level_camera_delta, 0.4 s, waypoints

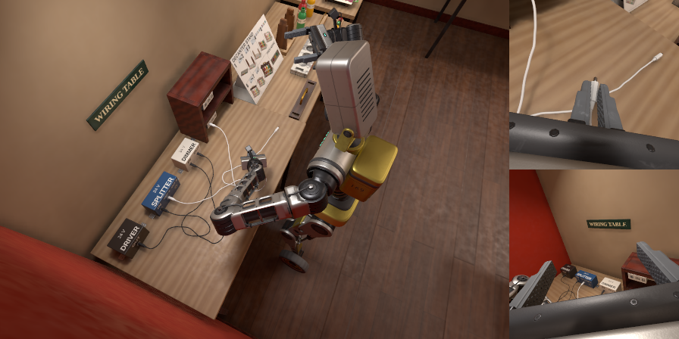R 133 641 803, -98 7 -21, -21 -2 98, 110. L -6 1161 705, -12 57 81, 99 0 15, 11. Base. Camera 1239, 1 88 47, 100 -1 0

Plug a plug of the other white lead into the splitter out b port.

R500500500 L366503410500448499490 B500500500
